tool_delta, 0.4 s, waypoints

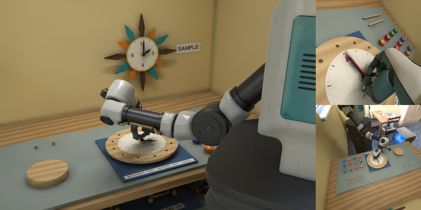R -50 535 1034, 0 100 0, 69 0 73, 0, tips 18 35 106, 19 52 108, 7 45 63, -11 43 56, -22 42 51. Base. Camera 590, 0 37 93, 100 0 0

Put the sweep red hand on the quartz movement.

R500500503500500501501t501506497i501495497m500500500r500500500l501500500 B500500500
